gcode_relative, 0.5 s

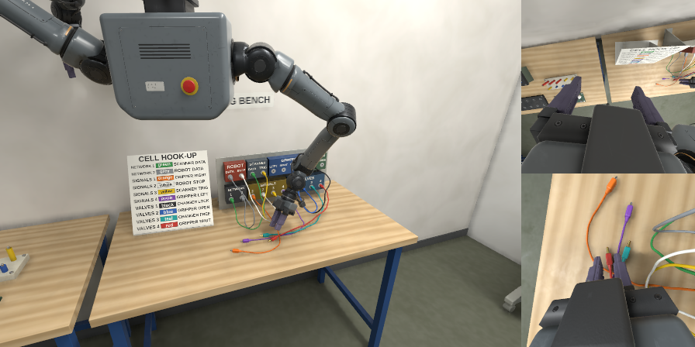R 136 -307 70, -33 42 -84, 78 63 0, 23. L 243 438 685, 10 -1 -99, 2 -100 2, 94. Base. Camera -850 -263 714, 93 2 -38, 2 -100 0

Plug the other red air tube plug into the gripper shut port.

T1 G91 G1 X-1.2 Y1.7 Z-4.9 A-0.1 B0.2 C0.7 S22.7
